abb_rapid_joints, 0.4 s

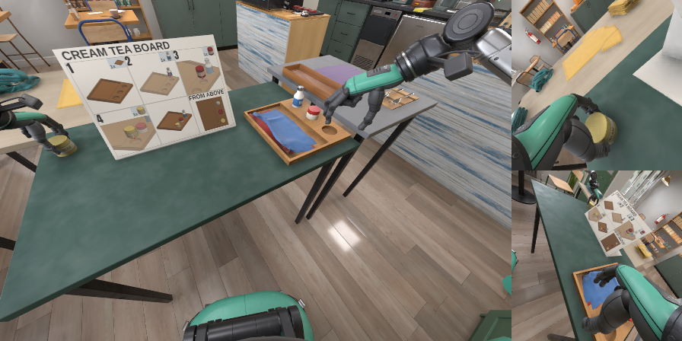R joints 76 75 -49 100 109 -77 -37, 508 -308 167, 0 1 -100, 50 87 1, 67, tips 15 5 124, 24 87 126, 6 88 125, -10 40 66, -21 39 59. L joints 77 54 -55 50 66 -55 6, 672 534 34, -1 0 -100, -97 -24 1, 53, tips 15 -13 124, 24 -79 126, 6 -83 125, -10 -41 66, -21 -39 60. Torso joints 181. Base. Camera 172 -13 420, 62 -12 -77, -15 -99 3
T_ROB_R: MoveAbsJ [76.0,74.6,-48.8,99.5,108.6,-77.1,-37.5], vmax, fine, tool0;
T_ROB_R: g_MoveTo 67.5;
T_ROB_R: Set_thumb [14.5,5.3,124.5];
T_ROB_R: Set_index [23.7,87.5,125.6];
T_ROB_R: Set_middle [5.9,88.1,125.4];
T_ROB_R: Set_ring [-9.8,40.1,66.0];
T_ROB_R: Set_little [-21.2,38.8,59.4];
T_ROB_L: MoveAbsJ [77.2,54.2,-54.9,49.9,66.1,-55.3,6.0], vmax, fine, tool0;
T_ROB_L: g_MoveTo 53.2;
T_ROB_L: Set_thumb [14.8,-12.7,124.4];
T_ROB_L: Set_index [23.9,-79.0,125.6];
T_ROB_L: Set_middle [6.3,-82.7,125.2];
T_ROB_L: Set_ring [-9.7,-40.7,65.8];
T_ROB_L: Set_little [-21.3,-39.1,59.6];
Set_torso [181.1];
Set_base [0.0,0.0,0.0];

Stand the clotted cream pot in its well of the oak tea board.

T_ROB_R: Set_thumb [14.6,5.1,124.5];
T_ROB_R: Set_index [23.7,88.0,125.6];
T_ROB_R: Set_middle [5.9,88.3,125.4];
T_ROB_R: Set_ring [-9.9,40.4,65.7];
T_ROB_R: Set_little [-20.9,38.9,59.0];
T_ROB_L: g_MoveTo 34.6;
T_ROB_L: Set_thumb [16.6,-29.7,122.4];
T_ROB_L: Set_index [23.0,-71.2,124.6];
T_ROB_L: Set_middle [6.3,-73.3,124.2];
T_ROB_L: Set_ring [-9.7,-40.7,63.3];
T_ROB_L: Set_little [-21.3,-39.1,57.6];
